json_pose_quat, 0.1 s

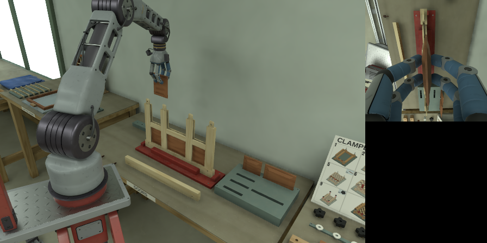R 619 -470 442, 1 0 -100, 41 -91 0, 9, tips 19 -11 146, 18 13 146, -18 14 146, -18 -11 146. Base. Camera -582 21 872, 79 -41 -45, -45 -89 1
{"arm": {"position": [0.619, -0.470, 0.442], "rotation": [0.002, 0.978, 0.208, 0.003], "gripper": 0.009, "thumb": [0.019, -0.011, 0.146], "index": [0.018, 0.013, 0.146], "middle": [-0.018, 0.014, 0.146], "ring": [-0.018, -0.011, 0.146]}, "base": [0.000, 0.000, 0.000]}

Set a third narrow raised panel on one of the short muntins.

{"arm": {"position": [0.645, -0.454, 0.428], "rotation": [0.001, 0.978, 0.208, 0.004], "gripper": 0.000, "thumb": [0.019, -0.001, 0.142], "index": [0.018, -0.002, 0.140], "middle": [-0.018, -0.003, 0.139], "ring": [-0.018, 0.005, 0.139]}}
